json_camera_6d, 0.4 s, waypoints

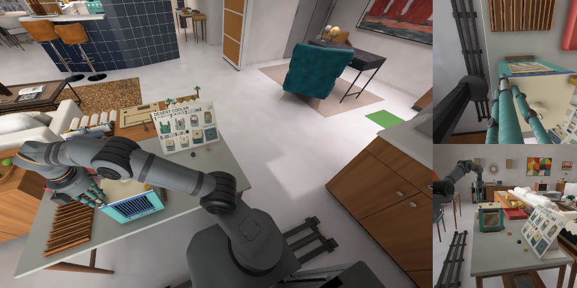R -478 234 640, 0 68 73, -88 -35 33, 36. Base. Camera 874, 0 -67 -74
{"arm": {"position": [-0.478, 0.234, 0.640], "rotation": [-0.478, 0.644, -0.597, -0.878, -0.350, 0.326], "gripper": 0.036}, "base": [0.000, 0.000, 0.000]}

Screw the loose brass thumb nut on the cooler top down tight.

{"arm": {"position": [-0.477, 0.234, 0.640], "rotation": [0.394, 0.676, -0.623, -0.919, 0.291, -0.266], "gripper": 0.035}, "base": [0.000, 0.001, 0.000]}
